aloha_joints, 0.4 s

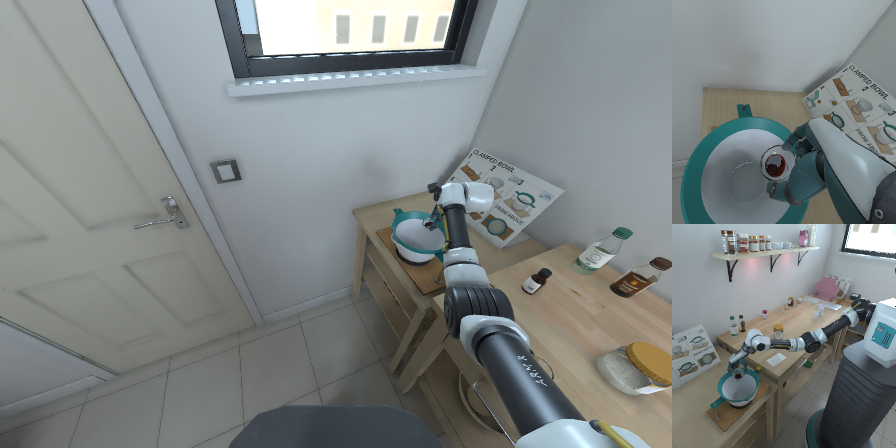R joints 51 14 57 12 -69 16, 685 -350 193, 8 20 -98, 94 -34 0, 34, tips 15 13 124, 15 80 126, 7 45 62, -10 43 56, -22 41 51. Torso joints 428. Base. Head 0 41. Camera 79 -4 719, 75 0 -66, 0 -100 0
[0.886, 0.237, 0.991, 0.203, -1.203, 0.283, 0.36, 0.015, 0.013, 0.124, 0.015, 0.080, 0.126, 0.007, 0.045, 0.062, -0.010, 0.043, 0.056, -0.022, 0.041, 0.051, 0.428, 0.000, 0.000, 0.000, -0.001, 0.719]

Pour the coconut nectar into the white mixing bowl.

[0.951, 0.122, 0.854, -0.155, -1.167, 0.061, 0.20, 0.016, 0.026, 0.123, 0.016, 0.067, 0.124, 0.007, 0.045, 0.062, -0.010, 0.043, 0.056, -0.021, 0.041, 0.051, 0.428, 0.000, 0.000, 0.000, -0.001, 0.719]
